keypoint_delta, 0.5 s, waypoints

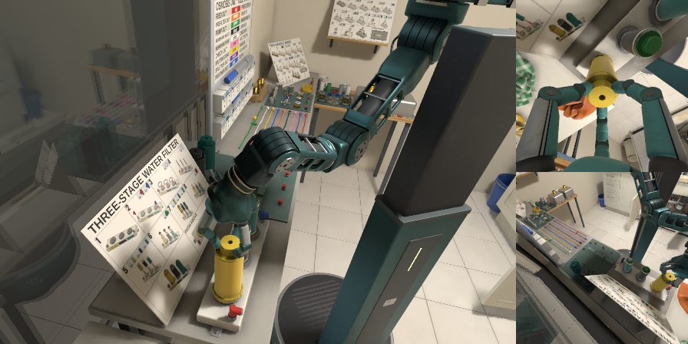R -16 495 449, 1 100 0, 100 -1 9, 34, tips 0 -25 151, 22 13 152, -23 13 151. Base. Camera 697, 5 56 82, 100 -9 0

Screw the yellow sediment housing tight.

R501499499510500547486501454t500497500i502501500m498501500 B500500500
